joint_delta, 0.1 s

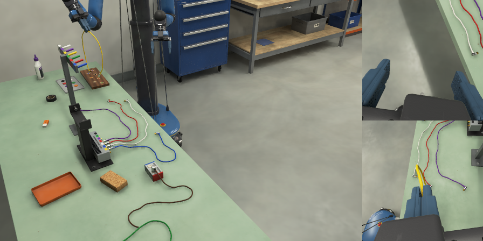R joints 14 18 123 42 -111 -37, 543 -192 426, 45 53 -72, 76 -65 0, 4. L joints -3 -17 131 -6 -77 9, 452 215 259, 61 7 -79, 10 -99 0, 94. Torso joints 833. Base. Camera 2441 489 1056, -84 -7 -54, -7 100 -2

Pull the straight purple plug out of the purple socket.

R495500502497500503496 L507500499505501494500 B503514488
